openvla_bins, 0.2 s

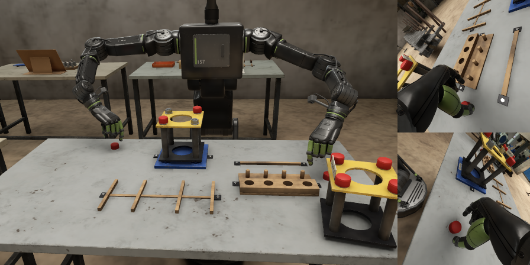R -356 18 1282, 2 92 39, 92 13 -36, 37, tips 15 11 125, 15 82 126, 6 44 74, -10 41 66, -21 39 60. L 395 86 1030, 2 92 40, 74 -28 61, 36, tips 15 -11 124, 15 -82 125, 6 -44 74, -10 -41 66, -22 -39 59. Base. Camera 1359, -3 -92 -39

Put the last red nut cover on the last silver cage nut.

128 128 128 128 128 128 98 128 128 128 128 128 128 128 128 128 128 128 128 128 128 128 151 142 121 127 116 123 97 128 128 128 128 128 128 128 128 128 128 128 128 128 128 128 128 128 128
